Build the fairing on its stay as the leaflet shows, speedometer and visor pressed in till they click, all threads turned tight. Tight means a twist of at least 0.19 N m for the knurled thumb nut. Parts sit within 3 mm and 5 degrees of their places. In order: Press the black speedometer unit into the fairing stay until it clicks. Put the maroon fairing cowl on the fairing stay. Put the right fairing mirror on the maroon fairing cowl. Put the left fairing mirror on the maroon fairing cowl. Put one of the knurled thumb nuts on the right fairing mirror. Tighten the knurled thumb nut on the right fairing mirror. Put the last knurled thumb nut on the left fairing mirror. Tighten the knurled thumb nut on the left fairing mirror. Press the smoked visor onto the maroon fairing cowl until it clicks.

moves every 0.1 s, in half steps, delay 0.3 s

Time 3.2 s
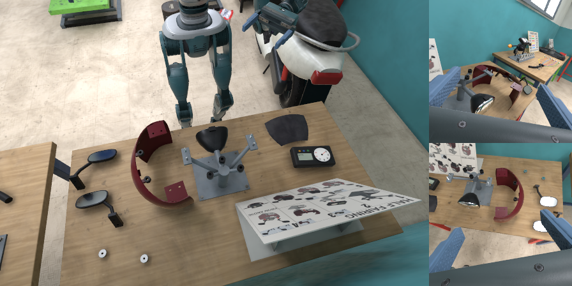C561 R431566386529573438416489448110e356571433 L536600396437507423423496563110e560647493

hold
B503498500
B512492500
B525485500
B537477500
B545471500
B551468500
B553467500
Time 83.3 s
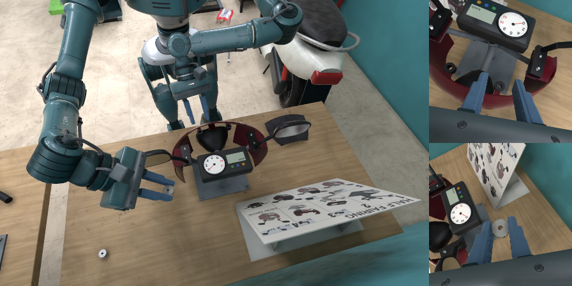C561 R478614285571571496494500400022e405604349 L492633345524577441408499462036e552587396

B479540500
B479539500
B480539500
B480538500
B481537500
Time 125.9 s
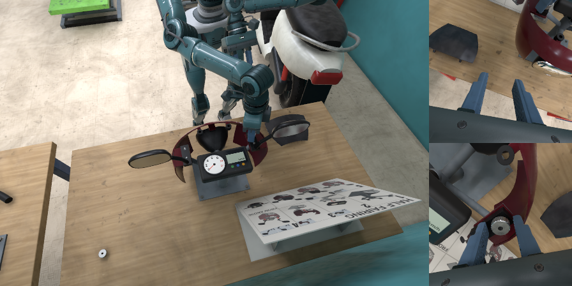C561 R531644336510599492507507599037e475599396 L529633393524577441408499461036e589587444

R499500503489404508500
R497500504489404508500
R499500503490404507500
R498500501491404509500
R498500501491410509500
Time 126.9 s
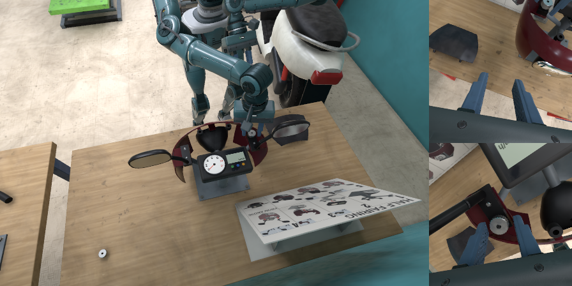C561 R531644337510599492401510507037e471597394 L529633393524577441408499461036e589587444

hold
hold
R498500501
R498500501500508500500
R500500500504546495500
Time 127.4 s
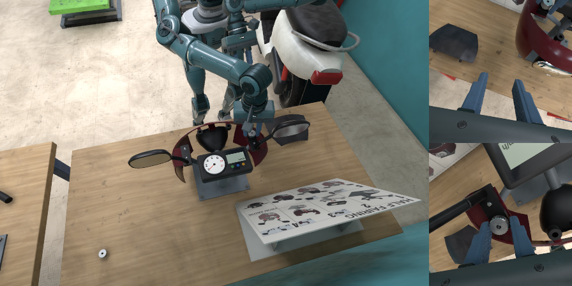C561 R531644337510599492401511506025e471597394 L529633393524577441408499461036e589587444

R500500500508580494500
R500500500508564494500
R498500501503530494500
hold
R498500501499504498500
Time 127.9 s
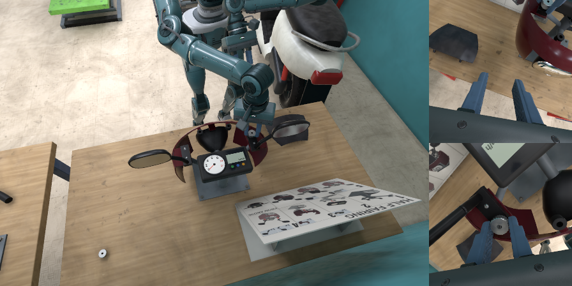C561 R531644337509599492409511540024e473597394 L529633393524577441408499461036e589587444

hold
R498500501501506497500
R497500499503526496500e502508504
R499500498504544495500
R497500499503536496500
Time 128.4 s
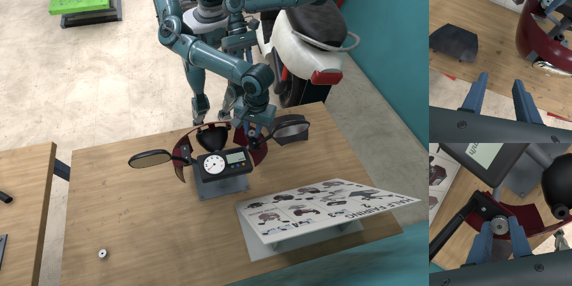C561 R531644337509599492412512545024e472597394 L529633393524577441408499461036e589587444

R497500499
R497500499501506497500
hold
hold
R497500499503526496500
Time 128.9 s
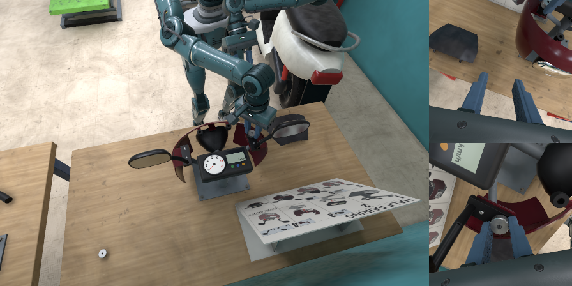C561 R531644337509599492422512562025e474598395 L529633393524577441408499461036e589587444

R497500499503546494500
R497500499503538496500
hold
R497500499
R497500499499502498500
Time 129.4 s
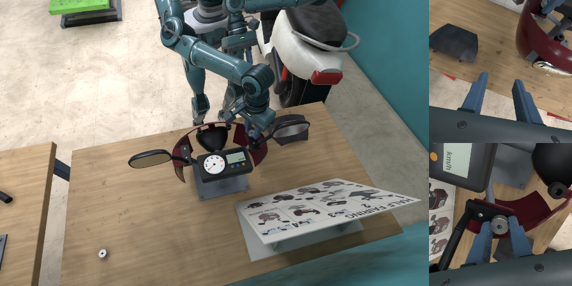C561 R532644337510599492437512577024e474598395 L529633393524577441408499461036e589587444

hold
hold
R497500499499500498512
hold
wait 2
R500498500
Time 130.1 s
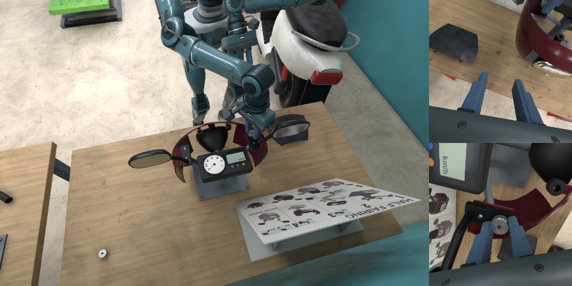C561 R531644337510599493438512578030e474598395 L529633393524577441408499461036e589587444

R498486501
R497472504
R497454504
R496442505
R495448503
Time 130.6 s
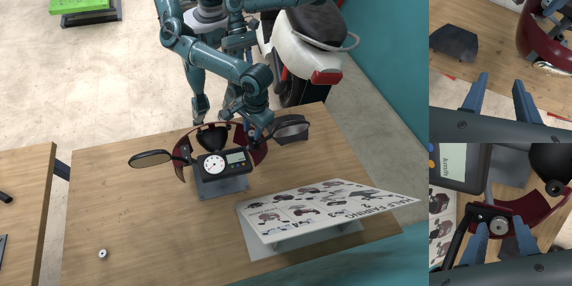C561 R531643337510599492438513578036e472598395 L529633393524577441408499461036e589587444

R495464503
R498482501
R500492500
hold
hold
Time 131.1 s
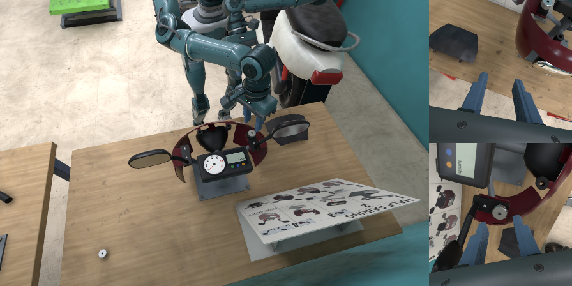C561 R530631338510599492438513578036e471594393 L529633393524577441408499461036e589587444

B501499500
B503496499
B506491498
B509486497
B513481496
B516477495
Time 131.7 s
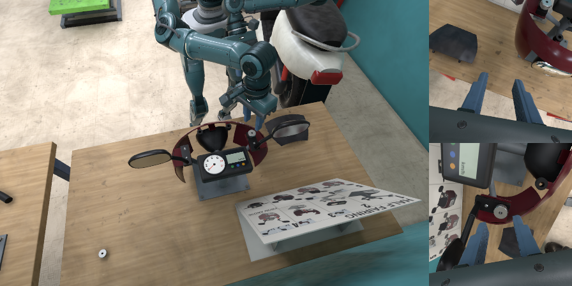C561 R529630336510599492438513578036e470594391 L528633391524577441408499462036e587587442

B518473494
B520470493
B522467492
B524465492
B525463492
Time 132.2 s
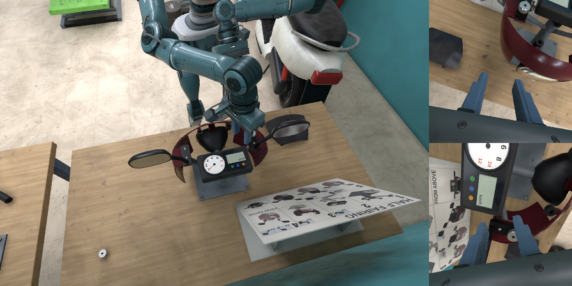C561 R517631323510599492440513579036e460594379 L518633378523577441407499463036e578587428

B526462492
B526461491
B526461491
B526461491
B525463492
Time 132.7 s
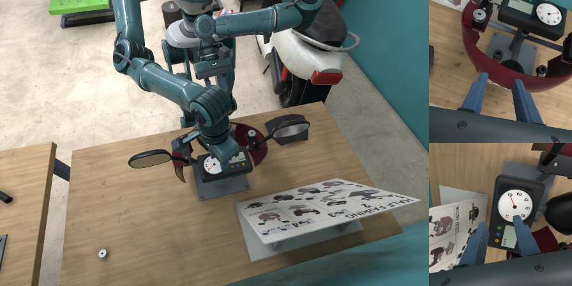C561 R500631302510599492442513581036e444594360 L502633357521577440406499466036e564587405

B524465492
B522467493
B521469493
B518473494
B516477495
